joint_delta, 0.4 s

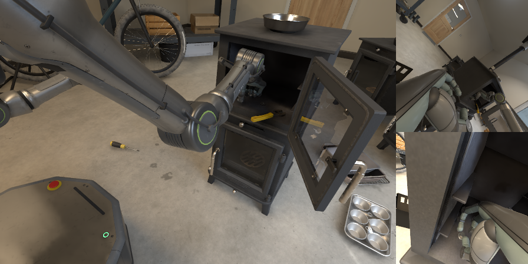R joints 35 15 70 22 -61 9, 811 -265 510, 9 21 -97, 100 -1 9, 0, tips 10 43 128, 32 65 129, 8 53 90, -11 49 80, -25 48 72. L joints 5 4 96 86 -52 14, 580 72 602, 0 -100 0, -100 0 1, 19, tips 20 -30 128, 20 -82 130, 7 -51 88, -12 -48 78, -26 -47 71. Torso joints 461. Camera 56 -580 921, 66 46 -59, 59 -81 3

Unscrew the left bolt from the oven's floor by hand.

R500500498501502499508t511494500i490507500m500500500r500500500l500500500 L500500501500500501501t500500500i500500500m500500500r500500499l500500499
